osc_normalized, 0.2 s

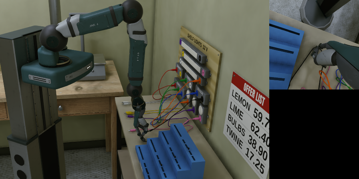R 440 207 58, 76 19 -62, -63 -1 -78, 0, tips 33 78 94, 29 107 122, 5 41 64. Base. Camera 879 -1002 854, -37 83 -41, 91 41 2

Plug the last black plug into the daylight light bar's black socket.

[-0.119, -0.009, 0.008, 0.040, -0.011, -0.071, 1.00, 0.000, 0.000, 0.000, 0.004, 0.006, -0.002, 0.000, 0.000, 0.000, 0.000, 0.000, 0.000]
